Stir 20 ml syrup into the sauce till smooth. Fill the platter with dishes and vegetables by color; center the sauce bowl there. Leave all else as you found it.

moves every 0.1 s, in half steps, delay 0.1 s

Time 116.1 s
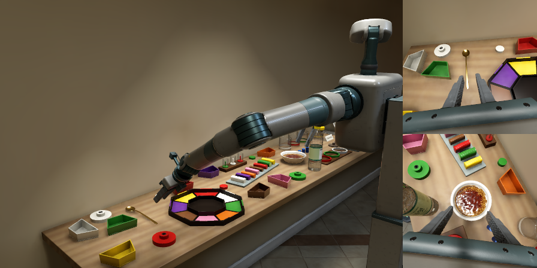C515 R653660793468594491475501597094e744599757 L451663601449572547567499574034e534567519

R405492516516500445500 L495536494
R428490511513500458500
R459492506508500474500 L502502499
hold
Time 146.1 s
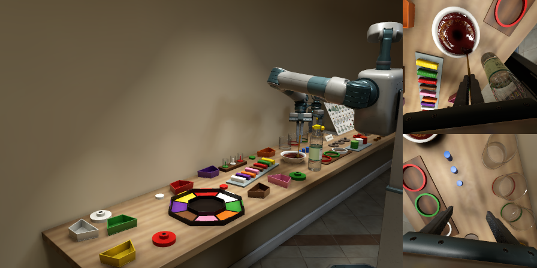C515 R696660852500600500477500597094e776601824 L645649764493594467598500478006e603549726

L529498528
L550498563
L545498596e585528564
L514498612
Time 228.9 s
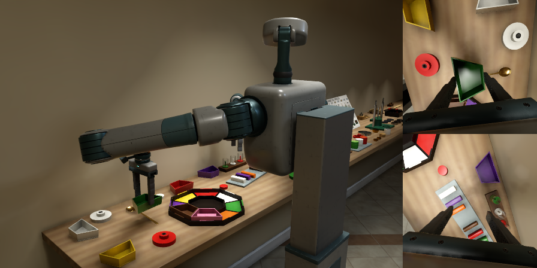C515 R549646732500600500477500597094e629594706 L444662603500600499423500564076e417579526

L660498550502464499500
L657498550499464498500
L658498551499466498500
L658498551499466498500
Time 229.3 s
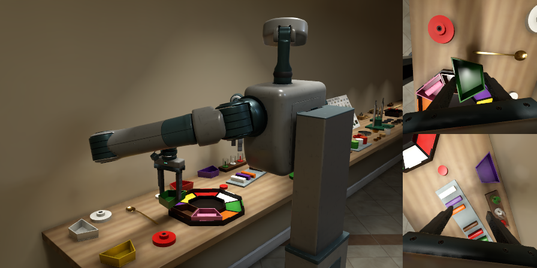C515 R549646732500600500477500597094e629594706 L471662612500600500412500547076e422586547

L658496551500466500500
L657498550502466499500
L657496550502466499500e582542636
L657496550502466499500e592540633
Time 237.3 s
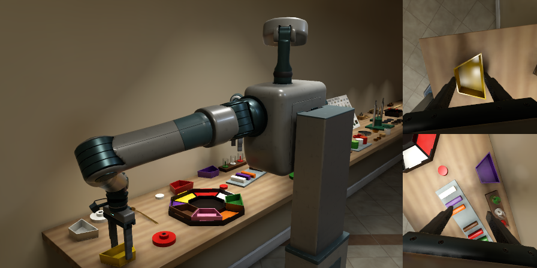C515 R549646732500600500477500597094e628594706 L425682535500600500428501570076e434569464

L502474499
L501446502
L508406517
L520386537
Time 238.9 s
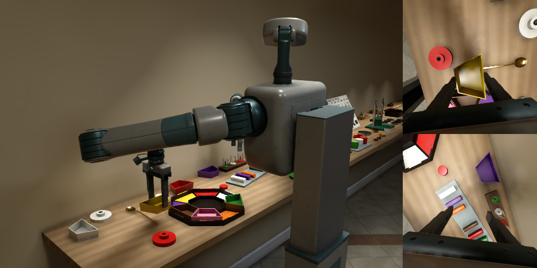C515 R549646732500600500477500597094e629594706 L456662601501600499429501571076e417577532

L574498652
L574496652
L574496652
L573498650
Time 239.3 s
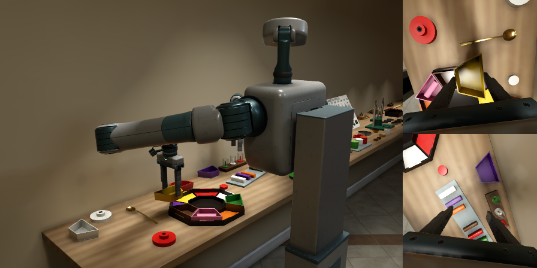C515 R549646732500600500477500597094e629594706 L468662628501600499430501571076e424580560

L569506646503502500500
L562514633
L546530595e562522589
L526540555e544524555
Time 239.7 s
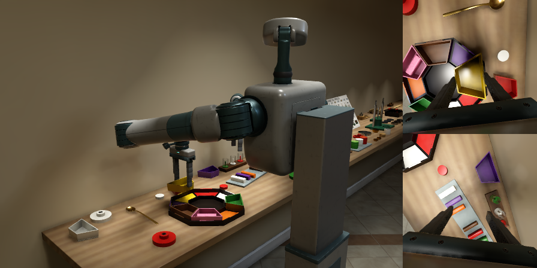C515 R549646732500600500477500597094e629594706 L479664652501600499430501571076e436583582

L508534521e521520522
Le510512510
L499504498
hold
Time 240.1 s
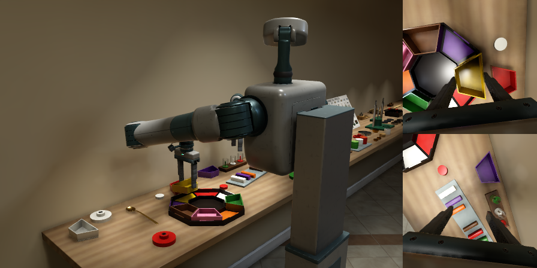C515 R549646732500600500477500597094e629594706 L482669657501600500430501572076e439586585

hold
L505510496
L505524494
L505538494
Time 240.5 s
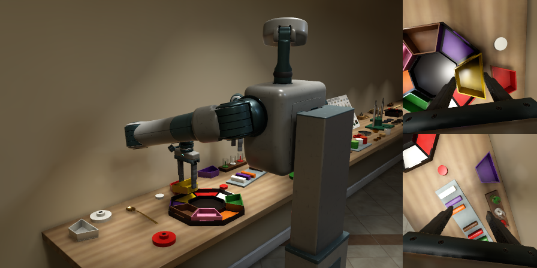C515 R549646732500600500477500597094e629594706 L482670657501600500430501572076e439587585

L502544496
L500544497
L500540497
L500524497
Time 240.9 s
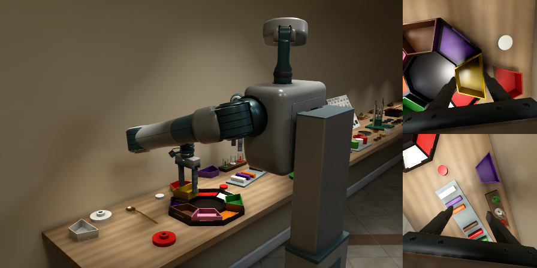C515 R549646732500600500477500597094e629594706 L482678657501600500430501572076e441591585

L500510497
hold
hold
L500498497500500500512
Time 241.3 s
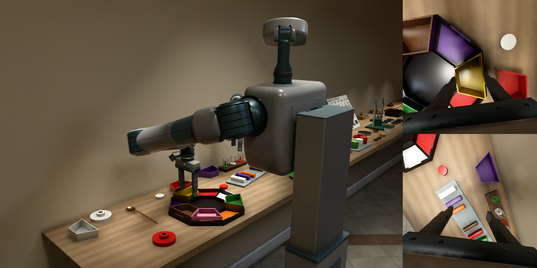C515 R549646732500600500477500597094e629594706 L482680657501600500430500572076e441592585

hold
hold
hold
L500494497
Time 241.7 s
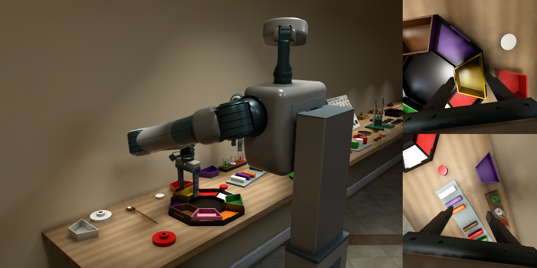C515 R549646732500600500477500597094e629594706 L482680657501600500430500572088e441592585

L500474497
L496448495
L485418486e477450492
L468402474500504500507e464438479
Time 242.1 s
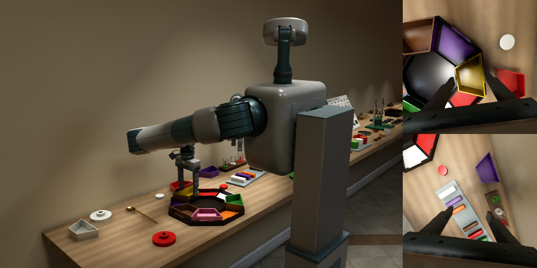C515 R549646732500600500477500597094e629594706 L482675657501600500430500572088e439588584

L446418455500520500500e453440458
L424448439500536500500
L400478420500550500500
L382494406500554500500
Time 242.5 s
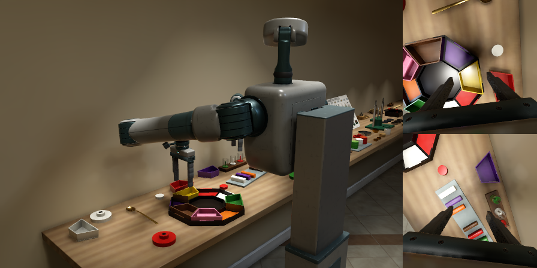C515 R549646732500600500477500597094e629594706 L473663650500600500440500580095e430580574

L372502399500556500500
L369504396500556500500
L368504394500556500500e458478381
L368504394498556501500
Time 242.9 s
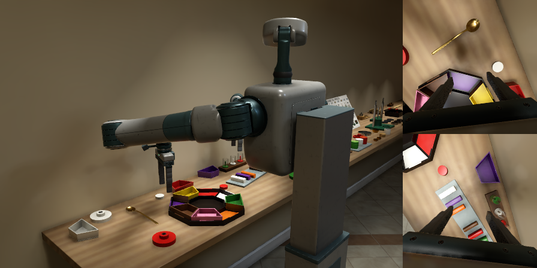C515 R549646732500600500477500597094e629594706 L451663633500600500469500595095e421577552

L368502394498558501500
L366504395500558500500
L366504395500558500500
L366504395500556500500e491486402
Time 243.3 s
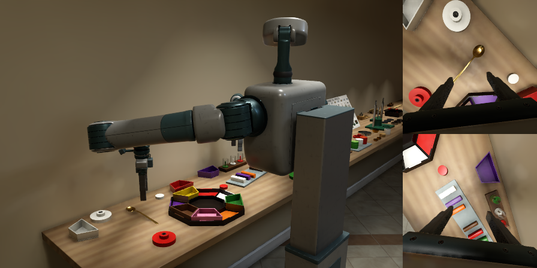C515 R549646732500600500477500597094e629594706 L429664616501600500502500600095e417574532

L366502395500556500500e496486411
L368502394500556500500e499486418
L368502397501558502500e502490426
L369504396501558502500e504492435
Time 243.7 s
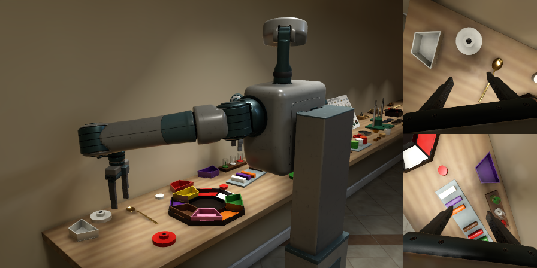C515 R549646732500600500477500597094e629594706 L406665599501600500534500594095e416571516

L372504399501556502500
L381504404500552500500
L402502423498542501500
L428500441500532503500
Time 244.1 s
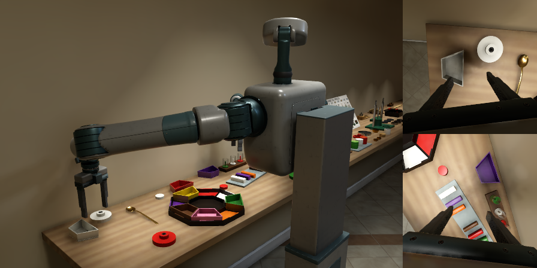C515 R549646732500600500477500597094e629594706 L387666584501600500559499581095e417571509

L460498467
hold
hold
hold
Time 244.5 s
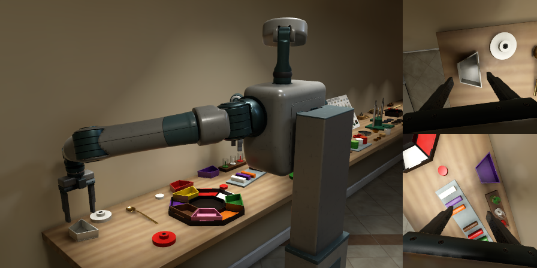C515 R549646732500600500477500597094e629594706 L378666577500600500569500572095e417571506

L502498499
hold
L500506500
L501522502
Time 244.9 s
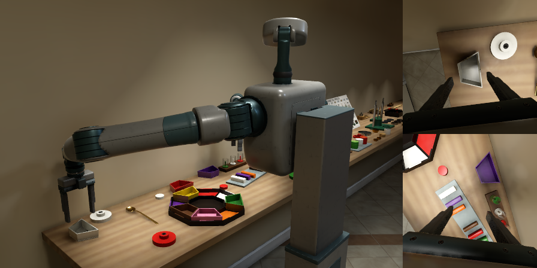C515 R549646732500600500477500597094e629594706 L377666577500600500569500572095e417571506

L502544503500502500500
L501566504e500530533
L501570504
L501562502
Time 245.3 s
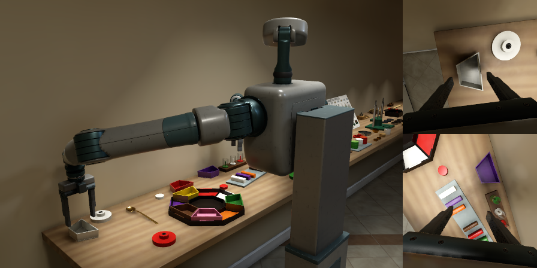C515 R549646732500600500477500597094e629594706 L377674577500600500570500572095e417575510

L500542500
L502522499
hold
hold
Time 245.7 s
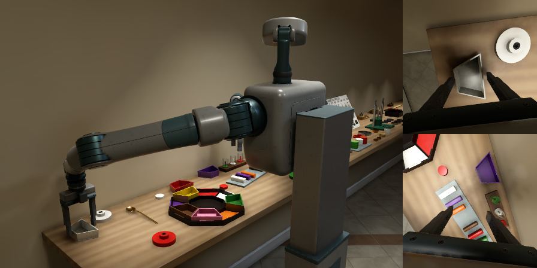C515 R549646732500600500477500597094e629594706 L377681578500600500570500571095e418578511

L503498500500500500479
hold
hold
L502498499500500500497
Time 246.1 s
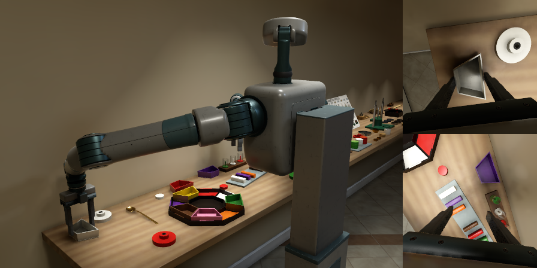C515 R549646732500600500477500597094e629594706 L377682578500600500570500572076e418578512

hold
hold
hold
hold
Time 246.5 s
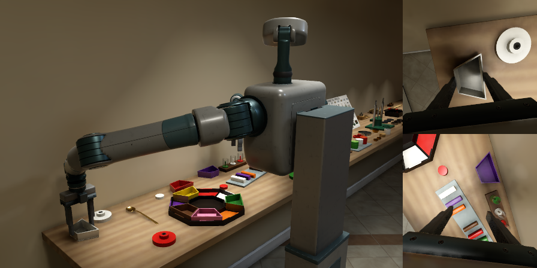C515 R549646732500600500477500597094e629594706 L377682578500600500570500571076e418578512

L502476499
L504450499
L515410506
L532386516e496450481
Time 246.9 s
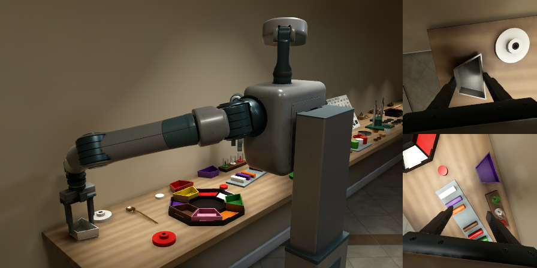C515 R548646732500600500477500597094e629594706 L377677578500600500570500571076e418575509

L571400534e496454488
L605434554e496470505
L633470568e495488526
L644486575e494496542
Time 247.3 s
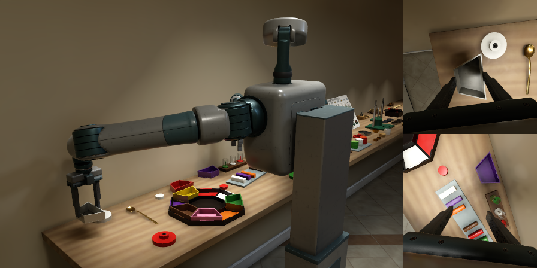C515 R549646732500600500477500597094e629593706 L389663584500600500570500572076e417569508

L646494575
L646496575500502497500
L648498574
L648498574
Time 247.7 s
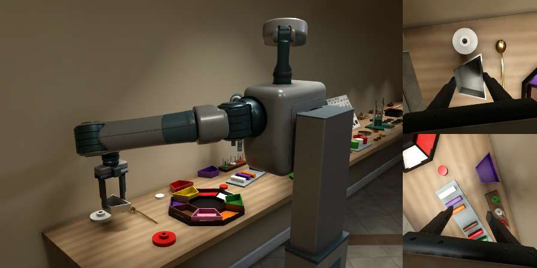C515 R549646732500600500477500597094e629594706 L413662597500600500570500571076e416570517

L646498575e501512594
L646496575
L646496575500502500500
L646496575
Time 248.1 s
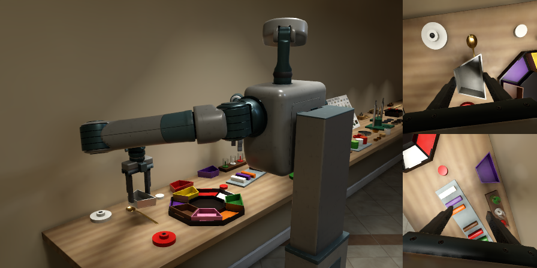C515 R549646732500600500477500597094e629594706 L438662610500600500570500571076e417572533

L646498575
L645498574e532520629
L647498572e540518633
L645496574e548516634
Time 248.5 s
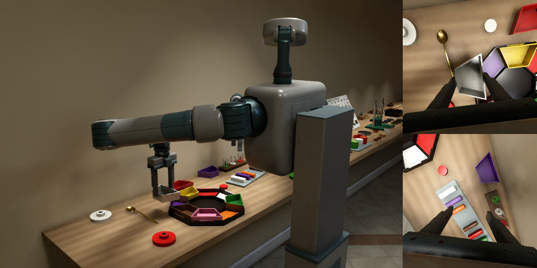C515 R549646732500600500477500597094e629594706 L462662623500600499571500570076e421575555

L645498574
L645496574502502499500
L645498574
L645496574
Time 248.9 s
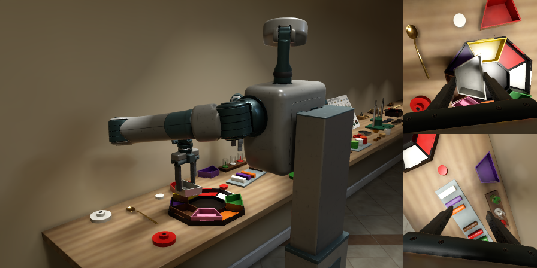C515 R549646732500600500477500597094e629594706 L487662636500600499571501570076e432579577

L645496574
L644498572
L637506570
L625516564
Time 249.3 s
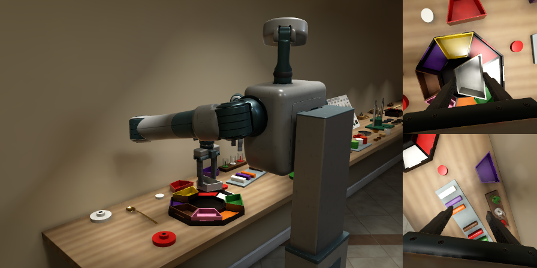C515 R549646732500600500477500597094e629594706 L511662649500600499572500570076e449582597

L591530544
L552538523
L520532507
hold
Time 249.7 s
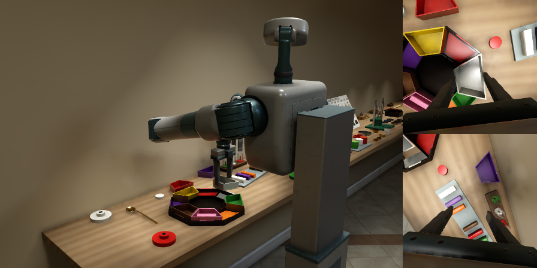C515 R549646732500600500477500597094e629594706 L526667656500600499572500570076e459587605

hold
hold
L502496499500502500500
hold
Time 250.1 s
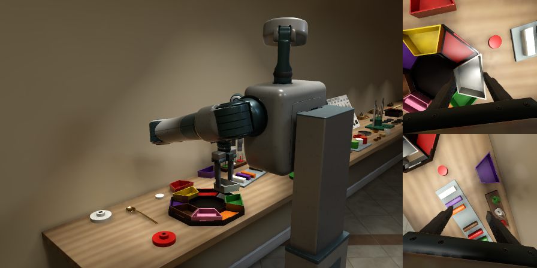C515 R549646732500600500477500597094e629594706 L526669657501600500572500570076e459588605

L500496497
hold
L499498496
hold
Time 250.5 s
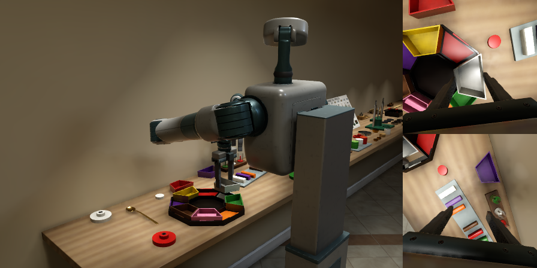C515 R549646732500600500477500597094e629594706 L526669657501600500572500569076e459588605

L499498496
hold
hold
L500508490e500500500
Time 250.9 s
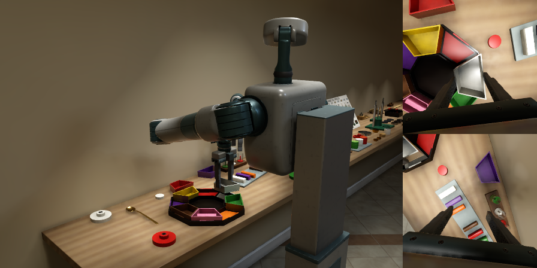C515 R549646732500600500477500597094e629594706 L526669656501600500572500569076e459588605

L500522487
L500538487
L501546492
L501548494
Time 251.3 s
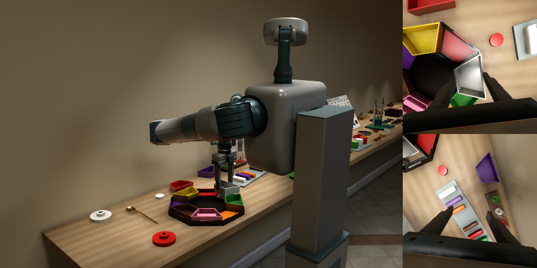C515 R549646732500600500477500597094e629594706 L526673655500600499572500569076e460590604

L502542496
L500526497
L500512497
hold
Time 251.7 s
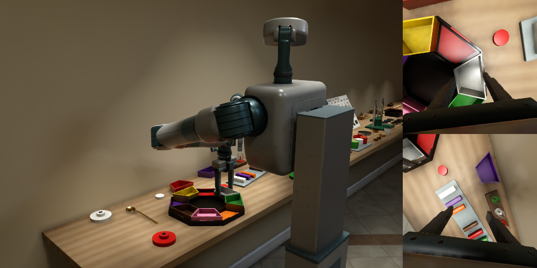C515 R549646732500600500477500597094e629594706 L526680655500600499572500569076e461594604

hold
hold
R478502484500520500500 L500498497500500500512
R454508469500542500500e458510504 L500494497
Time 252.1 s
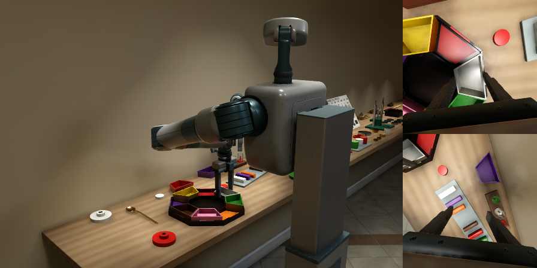C515 R549646732500600500477500597094e628594706 L526680655500600500572500569076e461594604

R421518452500572500500e431516504 L500476497
R399522438502592499500 L498454497
R382526429500608500500 L486424485
R374530422500616500500 L471402472500500500507
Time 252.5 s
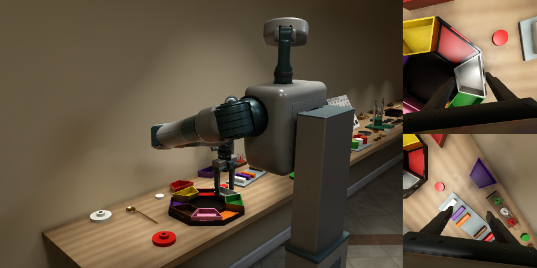C515 R536649724500600500519500598095e615598706 L526676655501600500572500569088e459590604

R367530420501624502500 L442410446500484500500
R365532416502628499500 L413438420500464500500
R361532414502630499500 L392468399500450500500
R361532414502630499500 L380484387498448501500
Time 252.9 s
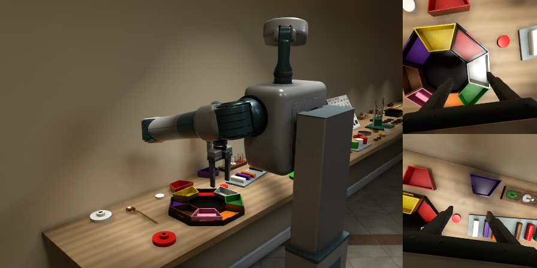C515 R514655712500600499579500562095e592608701 L516663646500600500564499577095e445584593

R359532416503630500500 L378492384497450500500
R362532416503630500500e357548420 L379496386497450500500e409490358
R366532418501628502500e366524425 L379496386498450501500e416486351
R369530418501624502500e378492441 L378496387498452501500
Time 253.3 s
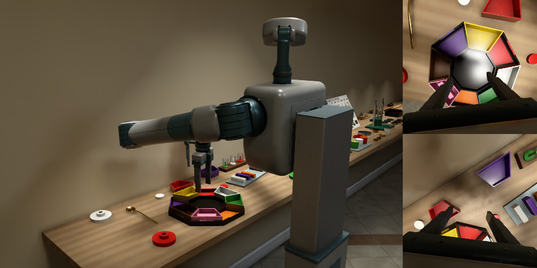C515 R490661698501600499600499491095e569615689 L495661627501600500538500593095e429583570

R390524433503606500500e400468463 L379496386498452501500
R415518446503584500500e422472469 L379496386498452501500
R449512468501554502500 L380496387498452501500
R475504484 L379494388498452501500
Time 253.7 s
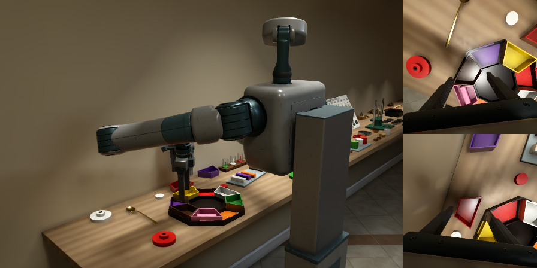C515 R471665687501600500578499437094e554611683 L474661608500600500510500599095e419580541

L382494389498452501500
L382494389498452501500
L384494392500454500500
L389496396500456500500
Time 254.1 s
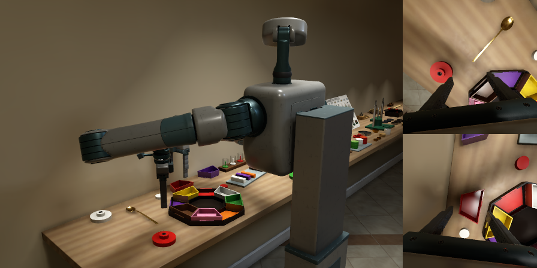C515 R469666686500600500573500431094e554611682 L454660590500600500482500598095e417576511

L406496411498462501500e517472382
L427496432498470501500
L456496458498482501500
hold
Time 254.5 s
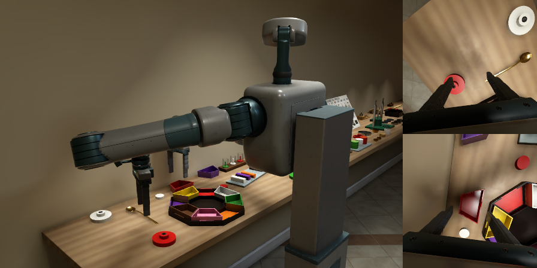C515 R469666686500600500573500431094e554612682 L438660575501600500462500592095e420572494

hold
hold
hold
hold
